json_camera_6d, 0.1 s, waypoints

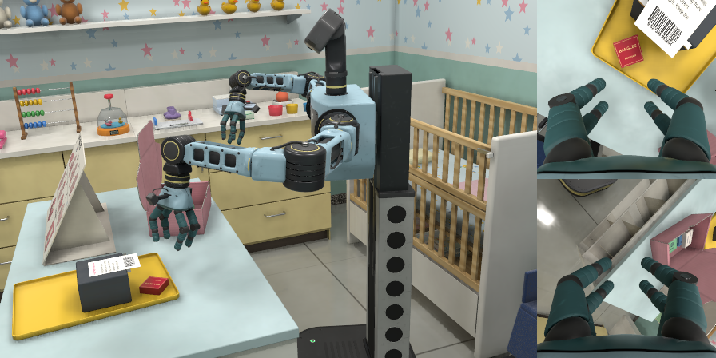R -133 -147 1958, -13 98 -17, -31 -20 -93, 37, tips 19 -27 131, 19 27 131, -19 27 131, -19 -27 131. L -233 145 1316, -11 97 21, -83 -21 52, 54, tips 19 35 131, 19 -35 131, -19 -35 131, -19 35 131. Base. Camera 1481, -5 -94 -32
{"right": {"position": [-0.133, -0.147, 1.958], "rotation": [0.942, 0.068, -0.330, -0.311, -0.199, -0.929], "gripper": 0.037, "thumb": [0.019, -0.027, 0.131], "index": [0.019, 0.027, 0.131], "middle": [-0.019, 0.027, 0.131], "ring": [-0.019, -0.027, 0.131]}, "left": {"position": [-0.233, 0.145, 1.316], "rotation": [-0.553, 0.113, -0.826, -0.826, -0.211, 0.523], "gripper": 0.054, "thumb": [0.019, 0.035, 0.131], "index": [0.019, -0.035, 0.131], "middle": [-0.019, -0.035, 0.131], "ring": [-0.019, 0.035, 0.131]}, "base": [0.000, 0.000, 0.000]}

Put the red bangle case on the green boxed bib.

{"right": {"position": [-0.133, -0.147, 1.958], "rotation": [0.942, 0.067, -0.330, -0.312, -0.199, -0.929], "gripper": 0.038, "thumb": [0.019, -0.028, 0.131], "index": [0.019, 0.027, 0.131], "middle": [-0.019, 0.027, 0.131], "ring": [-0.019, -0.027, 0.132]}, "left": {"position": [-0.256, 0.162, 1.283], "rotation": [-0.843, -0.055, -0.535, -0.505, -0.261, 0.823], "gripper": 0.054, "thumb": [0.019, 0.034, 0.130], "index": [0.019, -0.035, 0.131], "middle": [-0.019, -0.035, 0.131], "ring": [-0.019, 0.035, 0.131]}, "base": [0.000, 0.000, 0.000]}
